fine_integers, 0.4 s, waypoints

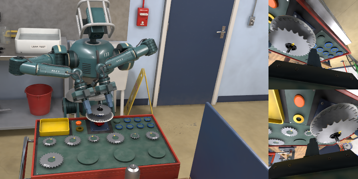R 464 -130 1076, 56 20 -80, -34 94 -1, 0. L 415 3 1073, 44 17 -88, -35 94 1, 0. Base. Camera 1816 -495 1898, -82 37 -43, 37 92 9
46404,-12977,107556,-4381,24679,1302,0,41484,296,107331,-4631,26173,1298,0,0,0,0

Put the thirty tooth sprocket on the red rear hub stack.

46195,-12702,105380,-4506,24676,1514,36,41504,1,105260,-4601,26149,1064,37,3,16,1
